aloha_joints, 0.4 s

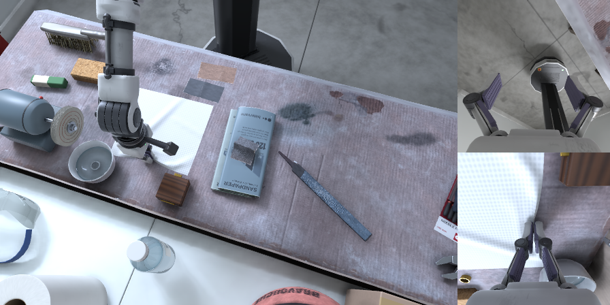R joints 100 39 45 -7 -53 -80, 588 -637 915, 0 0 -100, 72 -69 0, 2. L joints 130 0 64 0 -66 0, 680 247 1177, 0 0 -100, 0 -100 0, 96. Torso joints 769. Camera 956 -575 1664, -35 16 -92, 45 89 -1
[2.266, 0.000, 1.121, 0.000, -1.144, 0.000, 1.00, 1.739, 0.677, 0.781, -0.127, -0.921, -1.403, 0.02, 0.769]

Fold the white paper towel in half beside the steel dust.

[2.270, 0.001, 1.126, 0.000, -1.141, -0.001, 1.00, 1.859, 0.696, 1.001, -0.335, -0.716, -1.241, 0.00, 0.769]
